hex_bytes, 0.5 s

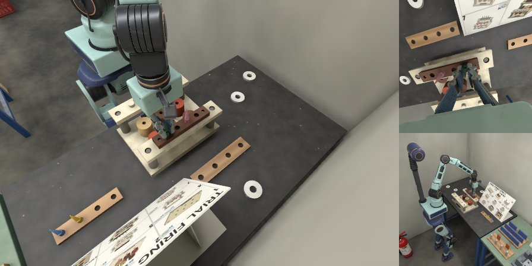R -79 464 312, 1 100 1, -76 2 -65, 12. Base. Camera 628, 2 84 54, 100 -3 0

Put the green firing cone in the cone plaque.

80080282D800800800CE9800800800
